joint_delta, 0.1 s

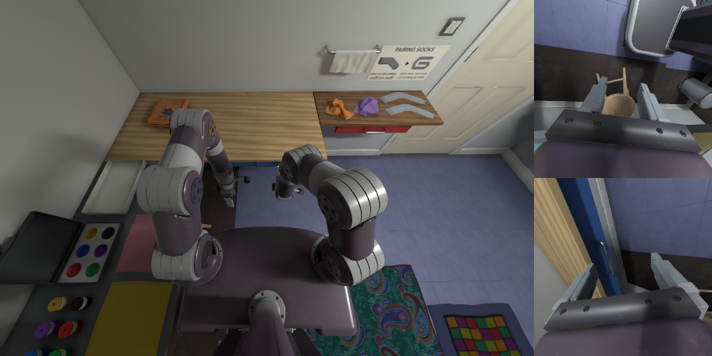R joints -25 33 74 69 27 -35 -92, 452 -69 814, 61 0 -79, -79 0 -61, 94. L joints -3 39 39 97 2 15 91, 348 172 843, -16 0 -99, -99 0 16, 54. Torso joints 781. Base. Head 0 60. Camera 9 1 1643, 50 0 -87, 0 -100 0

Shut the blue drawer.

R506482501518496512500500 L500500500500499500501500 B500500500
